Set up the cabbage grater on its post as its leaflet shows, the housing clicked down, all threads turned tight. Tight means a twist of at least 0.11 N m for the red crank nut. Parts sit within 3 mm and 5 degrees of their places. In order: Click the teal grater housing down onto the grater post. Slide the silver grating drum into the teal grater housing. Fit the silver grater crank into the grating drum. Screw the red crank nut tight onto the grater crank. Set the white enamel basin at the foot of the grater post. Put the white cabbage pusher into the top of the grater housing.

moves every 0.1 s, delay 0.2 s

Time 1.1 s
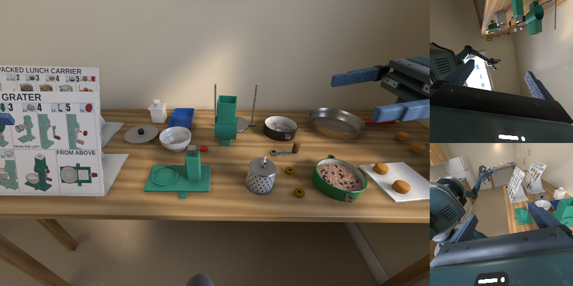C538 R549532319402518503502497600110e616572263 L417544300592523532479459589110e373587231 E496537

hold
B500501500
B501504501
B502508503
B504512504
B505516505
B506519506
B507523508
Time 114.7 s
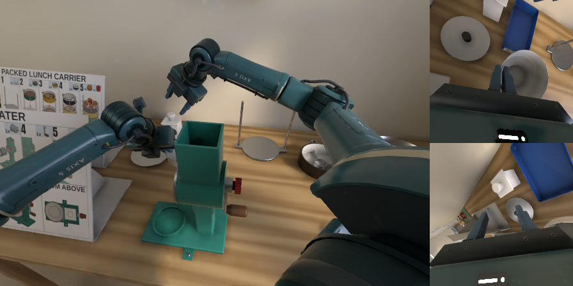C540 R462575391452580536568560457060e555551339 L460593355516581557599485494005e408557264 E464539

R494504508508488488500
R495504508508488488500
R495504507508488488500
R495504507508488487500
R495504507507487487500
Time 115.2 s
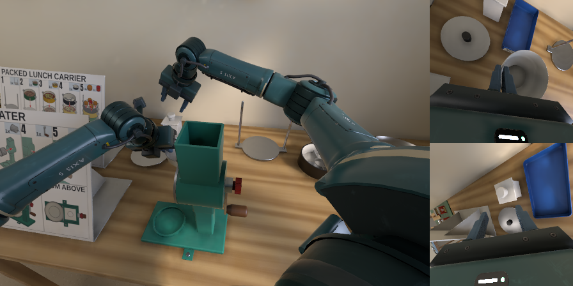C540 R459578396463584539587546484060e546549340 L460593355516581557599485494005e408557264 E464539

R496503507506487487500
R497505506506487487500
R496504506506487487500
R496505505506487487500
R497505505505487487500
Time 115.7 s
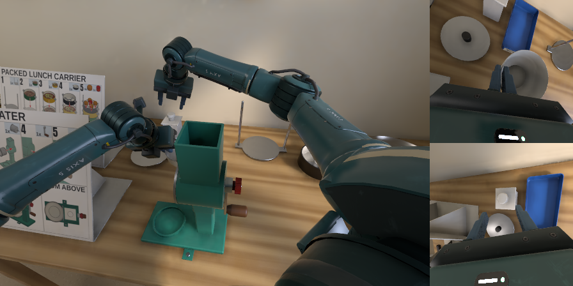C540 R457580399474587542597524510060e537546341 L460593355516581557599485494005e408557264 E464539

R498505505504488487500
R498503504503490490500
R498502503503492493500
R499501502502496496500
hold
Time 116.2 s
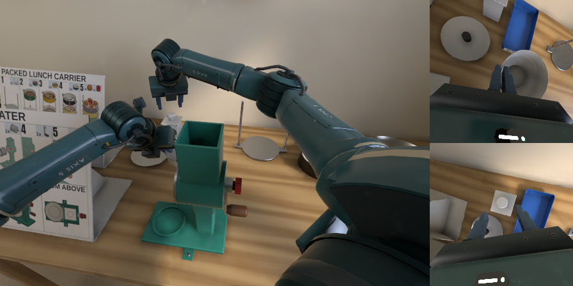C540 R456582402484589544595501532060e530544341 L460593355516581557599485494005e408557264 E464539

hold
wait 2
R500506501
R500513503500499500500
R498521507
R497525510
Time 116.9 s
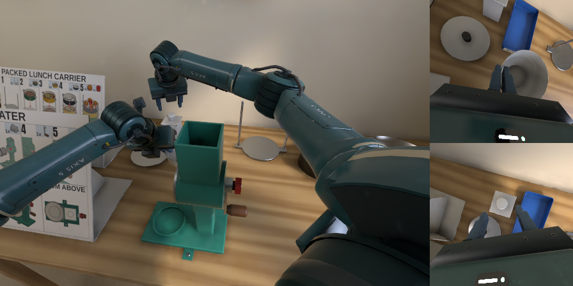C540 R455584402486588544594498534060e528544341 L460593355516581557599485494005e408557264 E464539

R496525511
R497522510
R497516508
R498510506
R499505502
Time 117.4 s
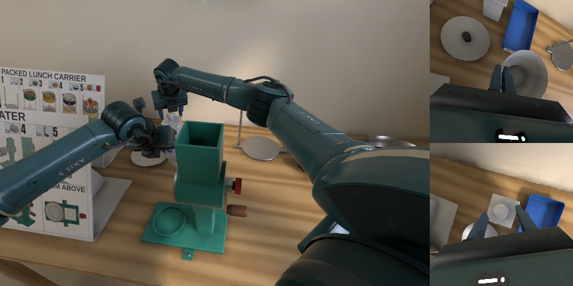C540 R454596407485589544594498535060e524549340 L460593355516581557599485494005e408557264 E464539

R500502500
hold
R500500500500500500460
R500500500500500500460
R500499500500500500460
R500499500500500500460
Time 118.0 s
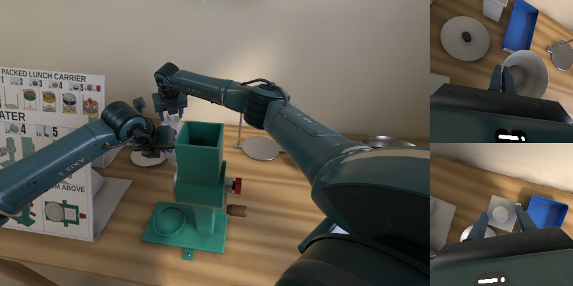C540 R454598408485589544594498535060e522550339 L460593355516581557599485494005e408557264 E464539

R500499500500500500460
R500500500500500500467
hold
hold
hold
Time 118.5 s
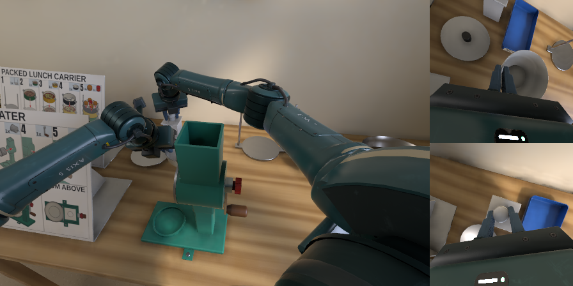C540 R454597408485589544594498535030e522550339 L460593355516581557599485494005e408557264 E464539

hold
R500494500
R500486500
R500470499500499500500
R500456496500497500500
R502448490500494500500
R504448485500490500500
R506449479500487500500
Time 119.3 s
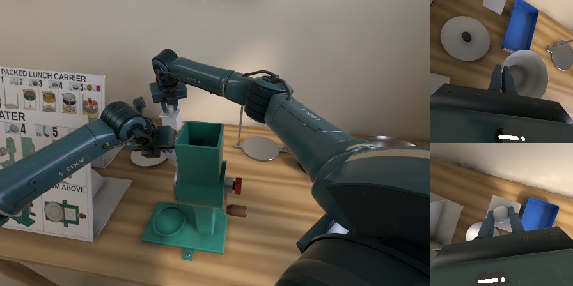C540 R454586408485589544593498537030e523545340 L460593355516581557599485494005e408557264 E464539

R507450474500485500500e522478502
R509452471500485500500
R510453469499485500500
R511456467499485499500
R511457465500484499500
